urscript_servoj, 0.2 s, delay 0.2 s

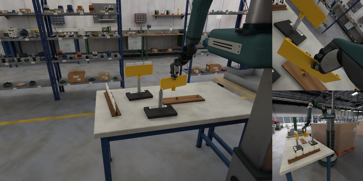R joints -18 64 104 -26 -1, 572 183 196, 1 -1 -100, 95 32 1, 0, tips 15 38 124, 21 52 125, 4 54 125. Torso joints 907. Base. Camera -465 477 552, 92 -3 -39, -4 -100 -1
servoj([-0.3153, 1.1205, 1.8227, -0.4545, -0.0147])
rq_move(255)
set_thumb([0.015, 0.038, 0.124])
set_index([0.021, 0.052, 0.125])
set_middle([0.004, 0.054, 0.125])
set_torso([0.907])
set_base([0.000, 0.000, 0.0000])

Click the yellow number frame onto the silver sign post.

servoj([-0.4719, 0.9234, 2.0269, -0.4512, -0.0099])
set_thumb([0.017, 0.054, 0.118])
set_index([0.020, 0.040, 0.120])
set_middle([0.005, 0.049, 0.122])
set_base([0.000, 0.000, 0.0001])
